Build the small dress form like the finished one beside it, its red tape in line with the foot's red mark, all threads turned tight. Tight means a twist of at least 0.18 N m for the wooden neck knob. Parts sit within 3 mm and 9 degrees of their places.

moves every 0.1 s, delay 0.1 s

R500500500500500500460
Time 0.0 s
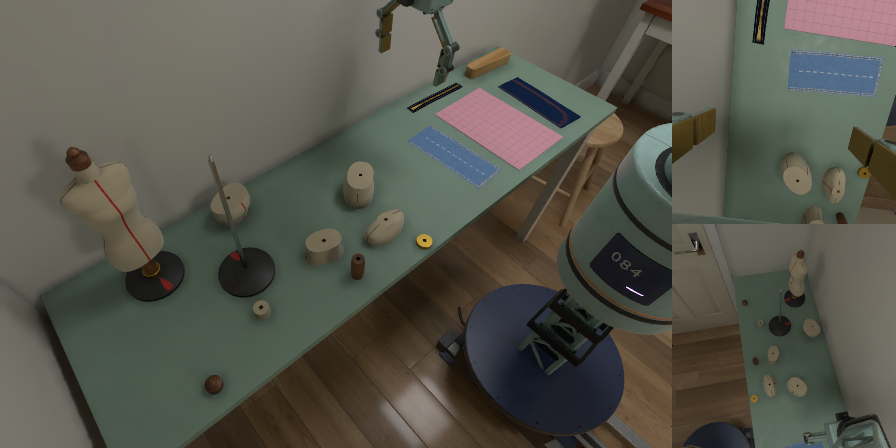C553 R548650489500600500564500424176e590462447

R500501497500501500460
R500504492501504499460
R499507486502507498500
R499510481503509496460
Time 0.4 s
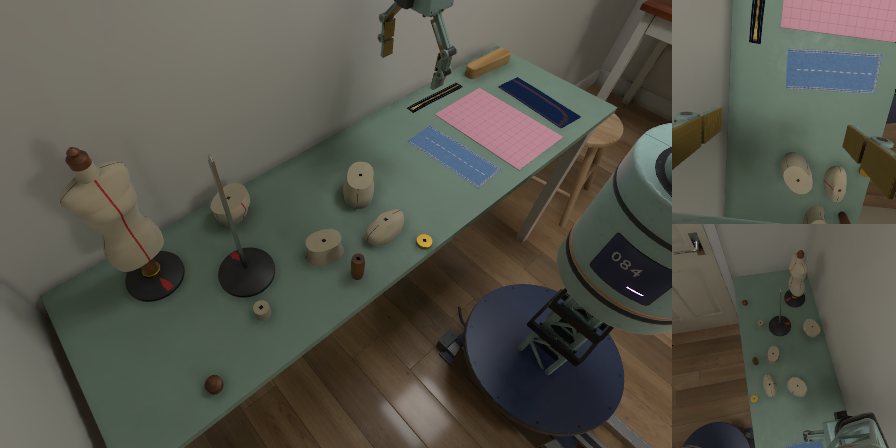C553 R548651486501600501560500420151e588463446

R500512475503511495460
R500515470503514494460
R499516466503516493460
R499518464503517493460
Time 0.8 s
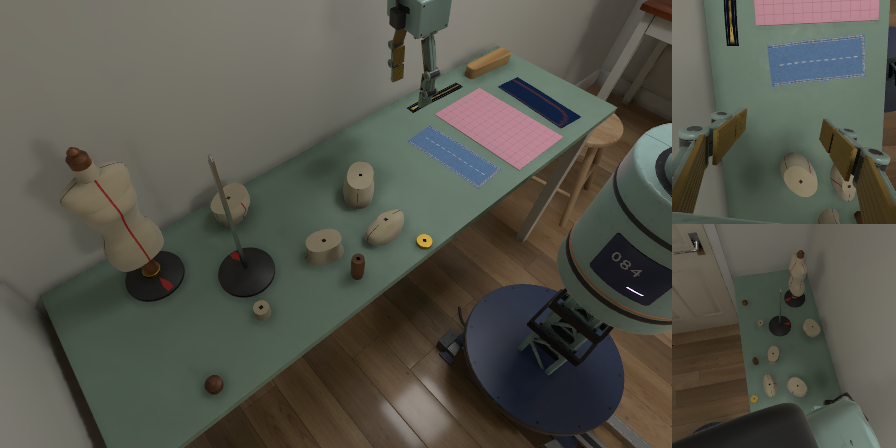C553 R548657474510599505543500410093e578465440

R499518463503517493472
R500518464502517492500
R500518464501518492500
R499518464500518493500
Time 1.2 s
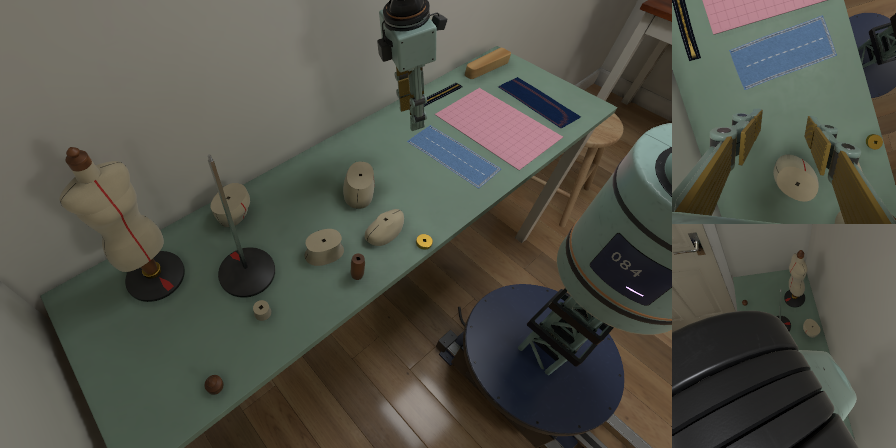C553 R548665458522597505520501402065e566472432

R500518463500517493500
R499518463499517492500
R499518463498518492500
R500518463498518493500
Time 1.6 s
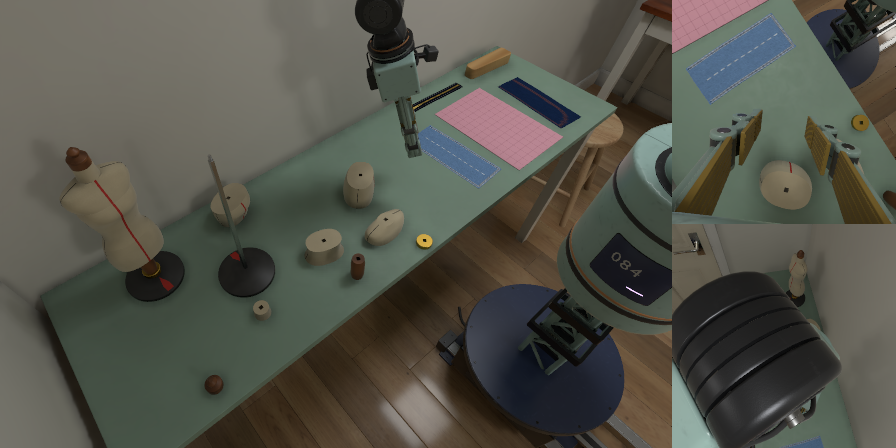C553 R548672443533594499494501400065e553480427

R500518463497517493500
R499518463497517493500
R499518463496518493500
R500519462496518494500
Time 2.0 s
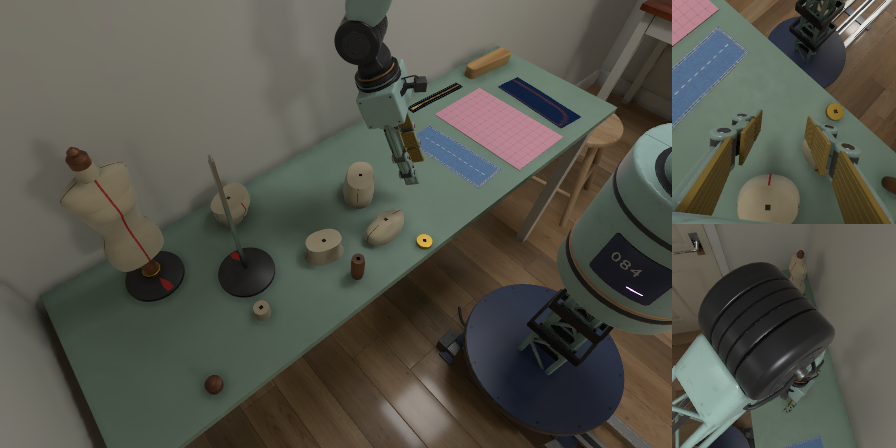C553 R548680427542590489470502405065e543490424

R501521462495518494500
R501522462494519494500
R502523465494517495500
R504522469495514497500
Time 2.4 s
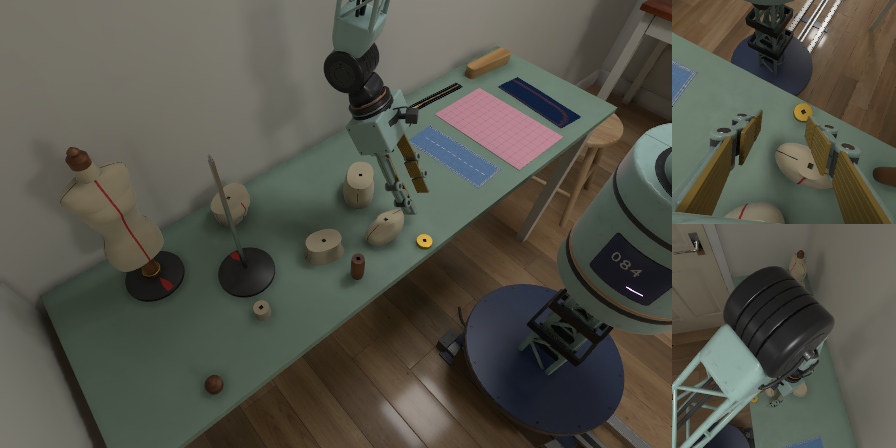C553 R548689411546585474448502415065e535502424

R505520476496510498500
R506516485497506500500
R504510493
hold
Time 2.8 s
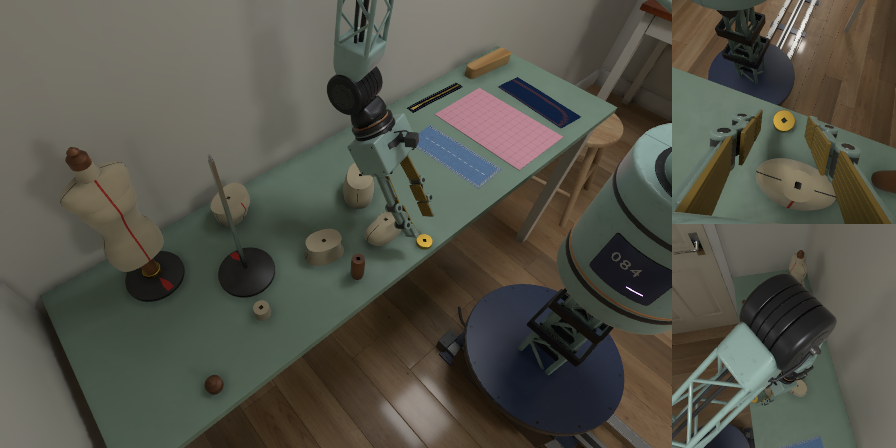C553 R551696404545583467440501420065e531509425

R500500501
hold
hold
R501503498
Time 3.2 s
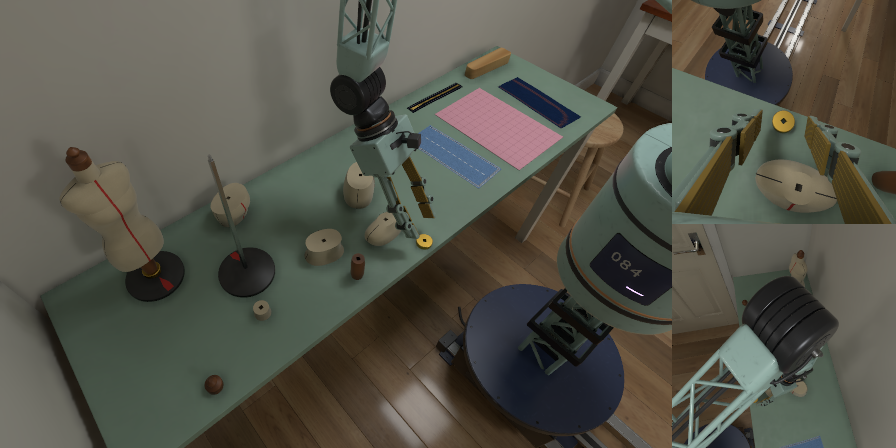C553 R551696404544583466440500420065e531509426

R504507497
R507513494
R509517493
R510519492
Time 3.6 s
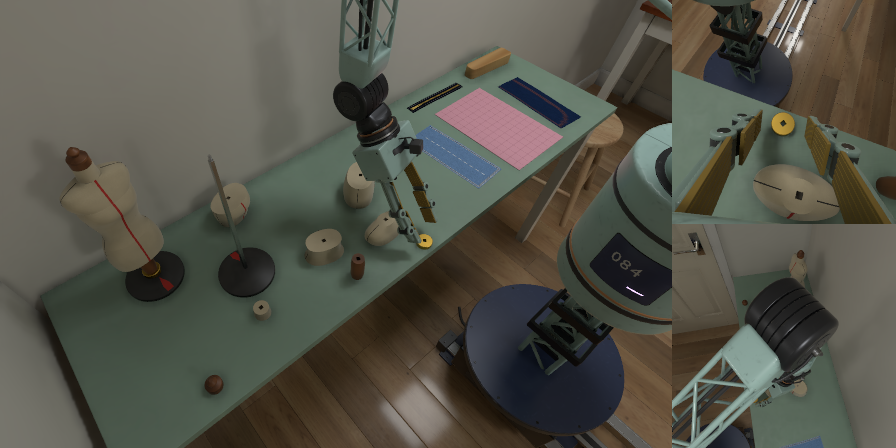C553 R553701402545583466440500420065e529513425

R509516494
R506511495
R503507497
R501504499
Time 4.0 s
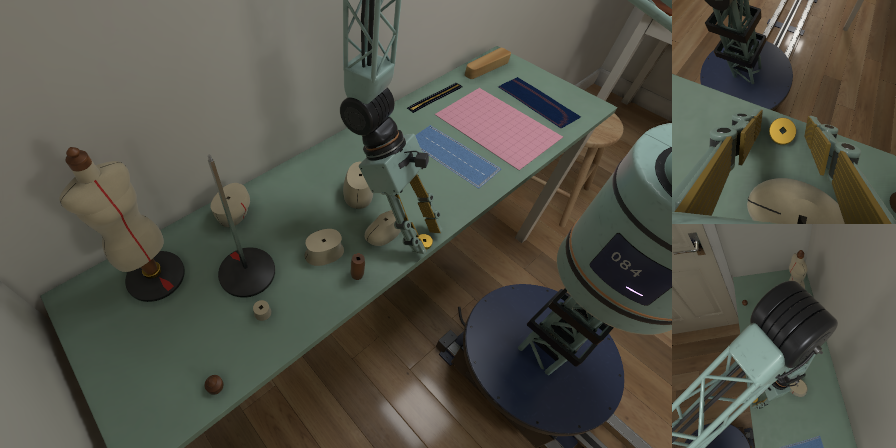C553 R556706400545583466440500420065e526518425

R501501500
hold
hold
R500500500500500500461
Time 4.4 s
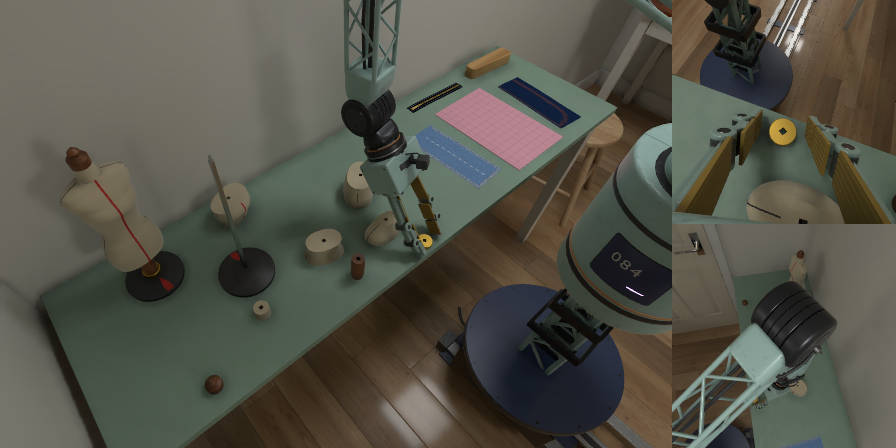C553 R556706400544583466440500420065e526518425

hold
hold
hold
hold
hold
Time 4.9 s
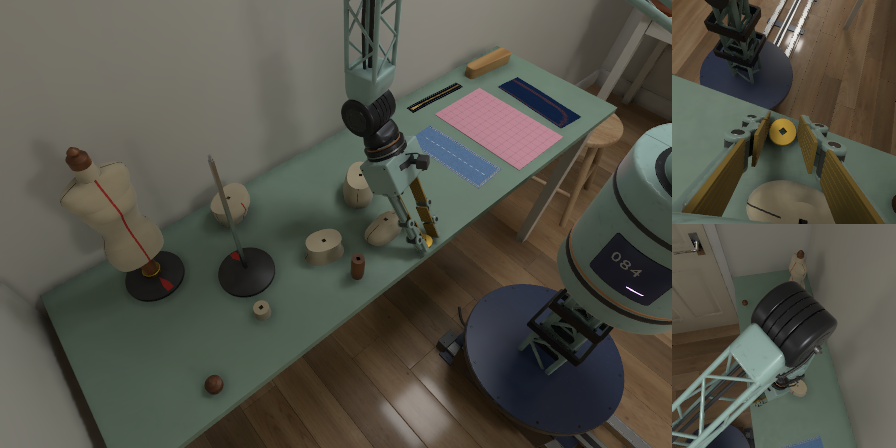C553 R556706400544583466440500420039e526518425

hold
R500497500
R499492500
R497483499500501500500
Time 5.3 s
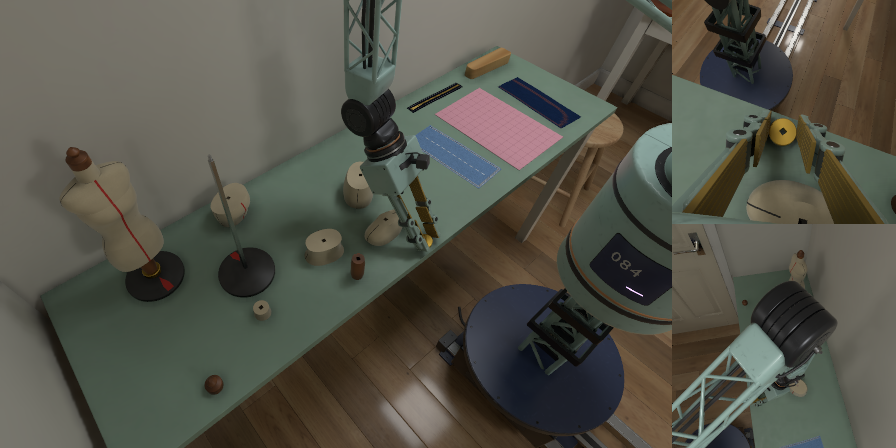C553 R556705400544583466440500420039e527517425

R493475498500503500500
R485467495500505499500
R476460492499507499500
R470456490499508499500
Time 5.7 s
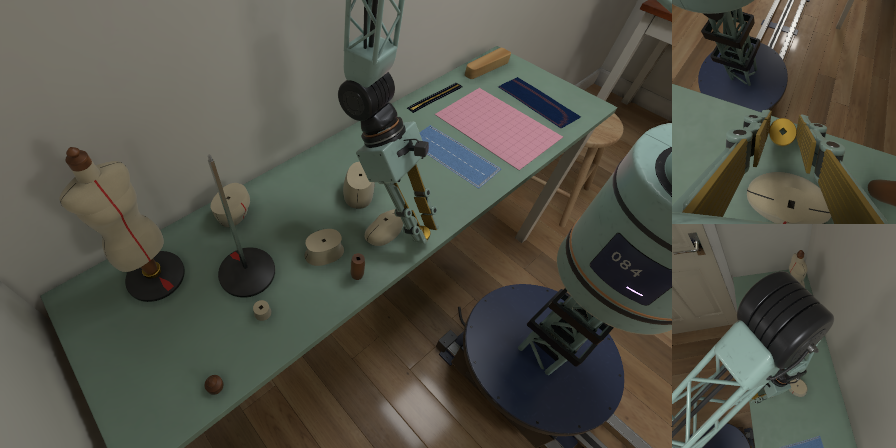C553 R550692398542584464435501424039e532504421

R468457489499510500500
R465458489498511500500
R464459489498511500500
R464459488498511500500
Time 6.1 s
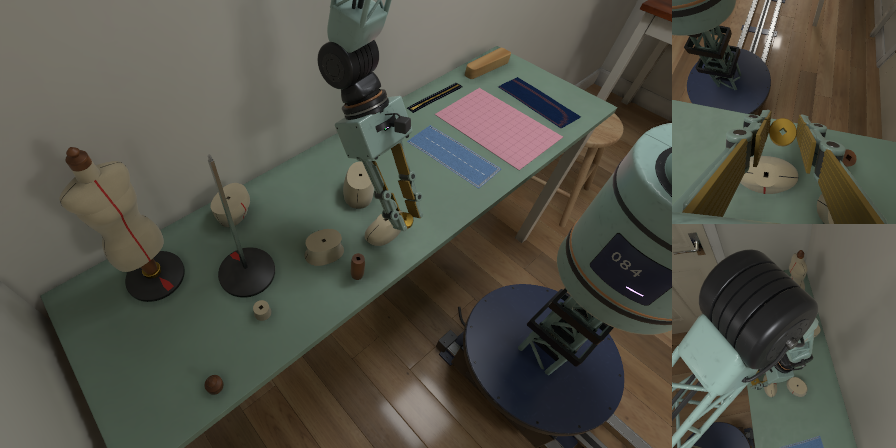C553 R536674393537584459425501434039e540491416

R464459488498511500500
R464459488498511500500
R464459489498511500500
R463460488498512501500
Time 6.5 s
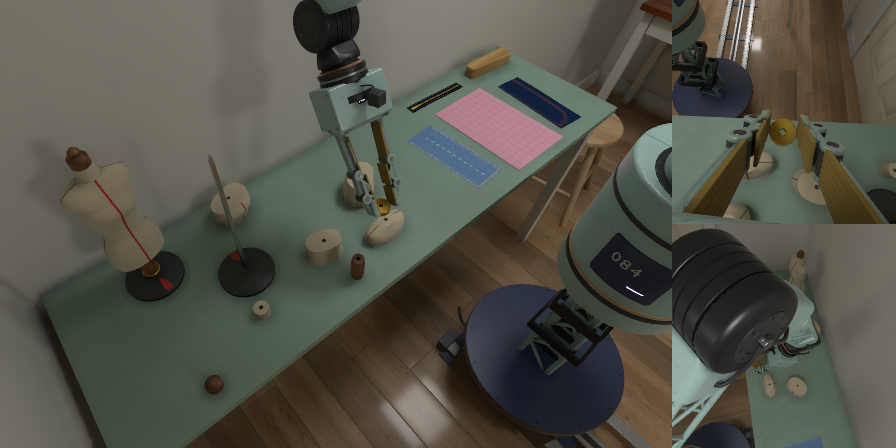C553 R521656388530584454416501446039e547480411

R463460488498512501500
R462460487498512500500
R462461487499511500500
R461462487499512500500
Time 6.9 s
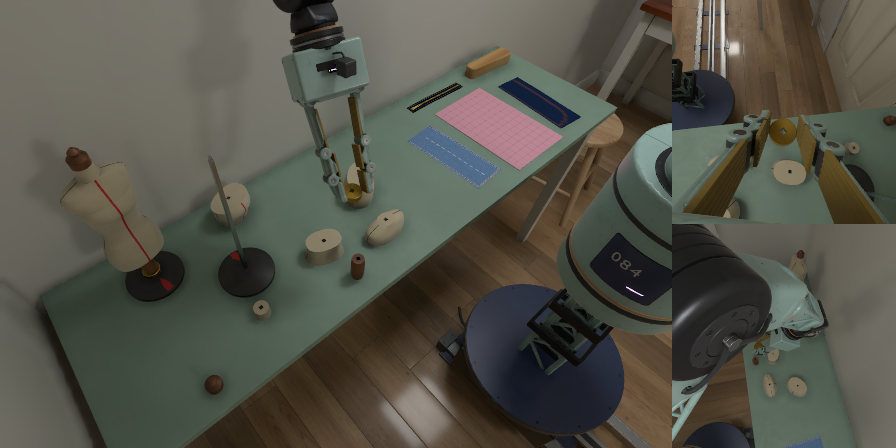C553 R506640383523584450408501460039e553473406

R460463487498512501500
R459465487498513501500
R458467486499513501500
R455470486499514501500
